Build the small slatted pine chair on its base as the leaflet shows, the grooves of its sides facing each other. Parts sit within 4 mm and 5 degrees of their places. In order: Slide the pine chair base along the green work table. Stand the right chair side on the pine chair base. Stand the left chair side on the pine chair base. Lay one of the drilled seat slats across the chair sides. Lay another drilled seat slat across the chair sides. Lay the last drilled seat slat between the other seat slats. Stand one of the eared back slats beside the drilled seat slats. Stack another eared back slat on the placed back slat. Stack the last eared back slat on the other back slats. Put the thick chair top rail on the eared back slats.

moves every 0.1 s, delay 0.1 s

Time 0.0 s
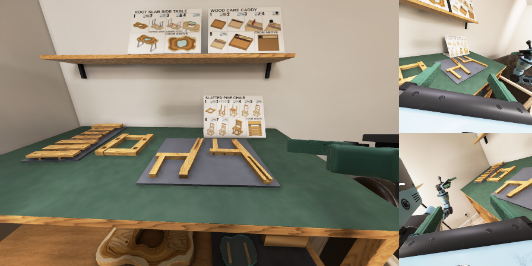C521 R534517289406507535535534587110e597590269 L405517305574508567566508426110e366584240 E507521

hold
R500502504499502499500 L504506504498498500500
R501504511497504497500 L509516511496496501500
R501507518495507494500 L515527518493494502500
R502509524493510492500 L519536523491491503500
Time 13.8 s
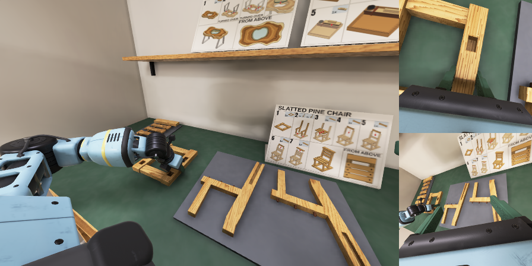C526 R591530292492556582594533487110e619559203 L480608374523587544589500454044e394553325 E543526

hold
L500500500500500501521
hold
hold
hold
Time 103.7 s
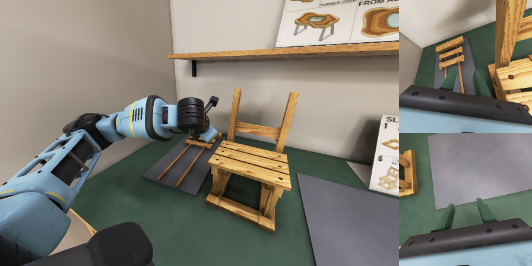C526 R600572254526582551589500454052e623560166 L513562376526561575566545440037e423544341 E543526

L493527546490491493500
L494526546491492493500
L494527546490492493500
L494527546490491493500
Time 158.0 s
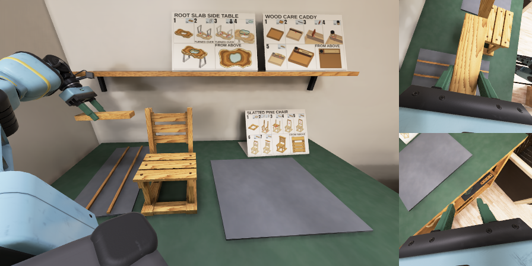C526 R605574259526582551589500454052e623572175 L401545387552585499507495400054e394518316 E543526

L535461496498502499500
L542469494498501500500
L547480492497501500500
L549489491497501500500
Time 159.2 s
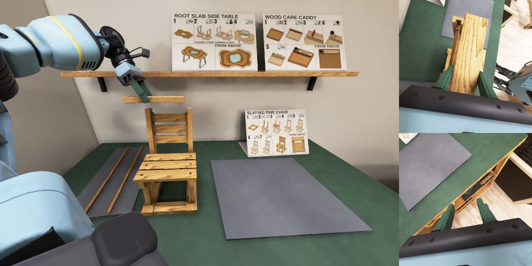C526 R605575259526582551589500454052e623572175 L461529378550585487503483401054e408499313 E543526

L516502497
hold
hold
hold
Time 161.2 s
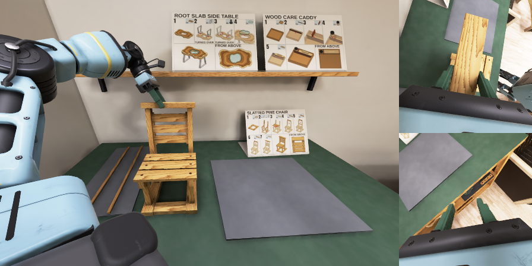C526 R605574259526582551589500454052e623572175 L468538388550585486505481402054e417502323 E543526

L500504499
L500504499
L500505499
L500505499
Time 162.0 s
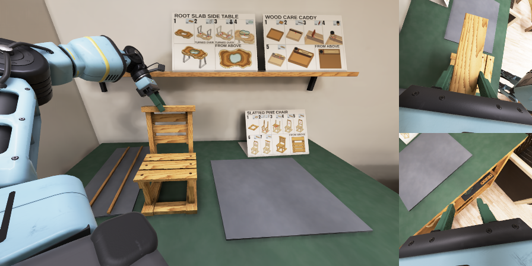C526 R605574259526582551589500454052e623572175 L468541388551585487505482402054e415503322 E543526

hold
R500500500 L500500500500500500500
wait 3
L500500500500500500514
hold
hold
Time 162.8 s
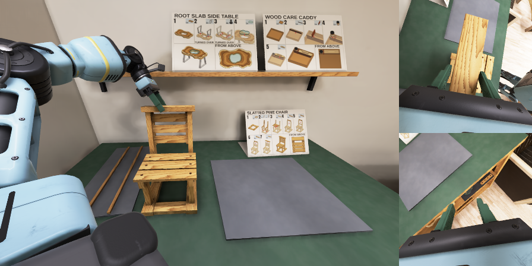C526 R605574259526582551589500454052e623572175 L468541388551585487505482402068e415503322 E543526

hold
L500496501
L500487502
L499477499
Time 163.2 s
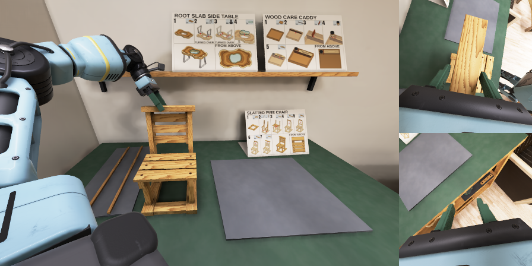C526 R605574259526582551589500454052e623572175 L468539388551585487505482402068e415502322 E543526

L499468490
L498463480
L497462472
L496464468
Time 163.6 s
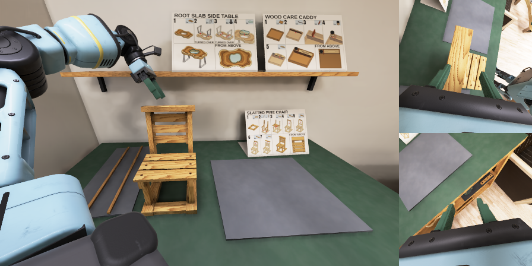C526 R605574259526582551589500454052e623572175 L467525383551585487505482402068e416498319 E543526

L496465468
L497468471
L498476477
L498484485
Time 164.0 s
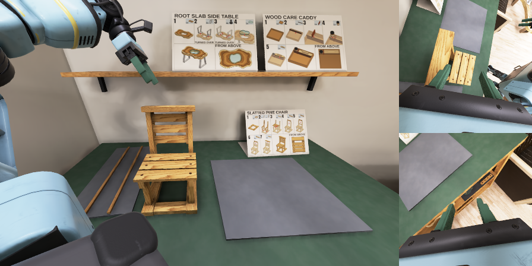C526 R605574259526582551589500454052e623572175 L466511370551585488505482402068e412493310 E543526

L499493494
hold
hold
L500500500
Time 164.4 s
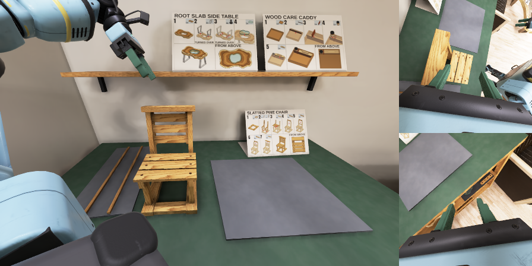C526 R605575259526582551589500454052e623572175 L465508367551585487505482402068e411491307 E543526

hold
hold
hold
L501499500
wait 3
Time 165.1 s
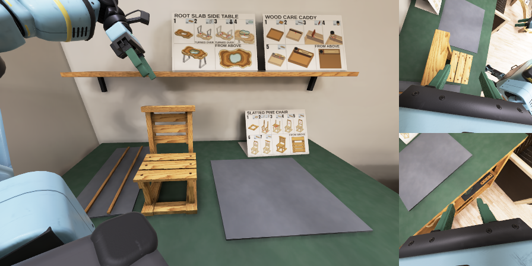C526 R605574259526582551589500454052e623572175 L466507367551585487505482402068e412491307 E543526

hold
hold
hold
hold
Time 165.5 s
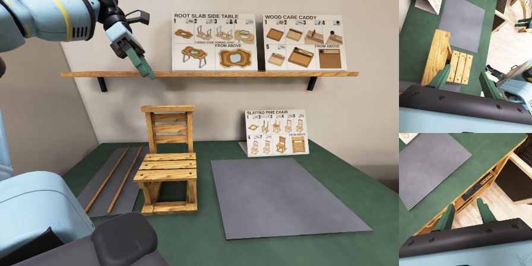C526 R605574259526582551589500454052e623572175 L466507367551585487505482402068e412491307 E543526

hold
hold
hold
hold
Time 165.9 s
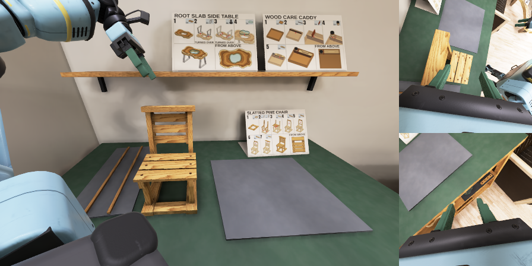C526 R605574259526582551589500454052e623572175 L466507367551585487505482402068e412491307 E543526

done
